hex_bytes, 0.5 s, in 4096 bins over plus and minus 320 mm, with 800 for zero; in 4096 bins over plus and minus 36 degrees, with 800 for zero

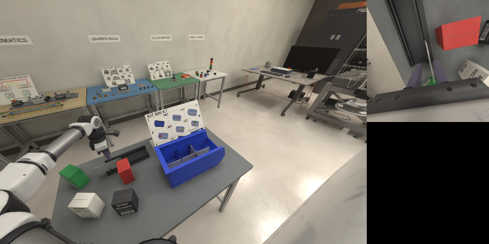R -411 542 434, 1 100 0, 55 -1 -84, 30. Base. Head -28 36. Camera 685, 0 59 81, 100 0 0

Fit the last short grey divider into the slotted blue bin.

7E87F28027F87E8822B9D800800800800800
